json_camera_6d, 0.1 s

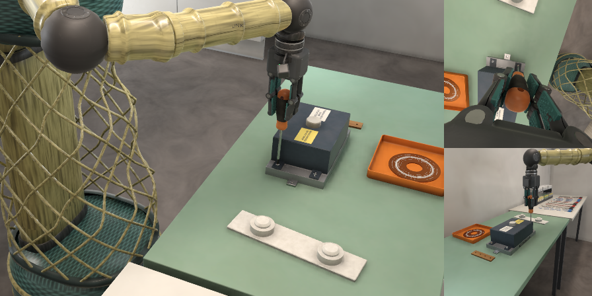R 143 -96 1425, -3 84 54, -86 -30 41, 31. Camera 1701, 3 -84 -54
{"arm": {"position": [0.143, -0.096, 1.425], "rotation": [-0.506, 0.457, -0.732, -0.862, -0.296, 0.412], "gripper": 0.031}}

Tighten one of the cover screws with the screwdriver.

{"arm": {"position": [0.143, -0.097, 1.425], "rotation": [-0.094, 0.540, -0.837, -0.995, -0.076, 0.063], "gripper": 0.021}}
